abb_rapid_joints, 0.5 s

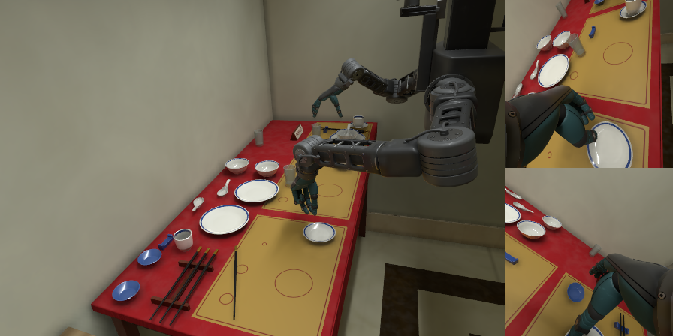R joints 36 52 -30 133 43 -97 50, 470 -222 937, 0 0 -100, 100 0 0, 96, tips 15 -12 123, 21 106 124, 4 106 125, -13 107 122. L joints 84 89 -97 118 89 -63 -16, 401 395 829, -25 24 -94, -67 66 34, 19, tips 14 -30 124, 23 -64 125, 6 -64 125, -10 -41 65. Torso joints 253. Base. Camera 171 1278 1435, 38 -81 -44, -92 -38 -11
T_ROB_R: MoveAbsJ [35.8,51.8,-29.7,133.3,42.7,-97.3,50.1], vmax, fine, tool0;
T_ROB_R: g_MoveTo 96.0;
T_ROB_R: Set_thumb [15.0,-12.0,123.1];
T_ROB_R: Set_index [21.1,105.6,124.2];
T_ROB_R: Set_middle [4.0,106.3,125.3];
T_ROB_R: Set_ring [-12.5,106.7,121.6];
T_ROB_L: MoveAbsJ [84.0,89.0,-96.7,118.2,88.8,-62.6,-16.2], vmax, fine, tool0;
T_ROB_L: g_MoveTo 19.1;
T_ROB_L: Set_thumb [14.3,-30.0,124.3];
T_ROB_L: Set_index [23.4,-64.3,125.0];
T_ROB_L: Set_middle [6.1,-63.8,125.4];
T_ROB_L: Set_ring [-10.1,-40.6,64.9];
Set_torso [253.0];
Set_base [0.0,0.0,0.0];

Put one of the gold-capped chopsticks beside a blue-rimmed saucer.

T_ROB_R: Set_thumb [14.9,-12.0,123.1];
T_ROB_L: MoveAbsJ [84.5,89.1,-95.8,117.7,89.9,-64.1,-17.0], vmax, fine, tool0;
T_ROB_L: g_MoveTo 18.8;
T_ROB_L: Set_thumb [14.4,-30.1,124.3];
T_ROB_L: Set_index [23.5,-63.8,124.9];
T_ROB_L: Set_ring [-10.1,-40.4,65.6];
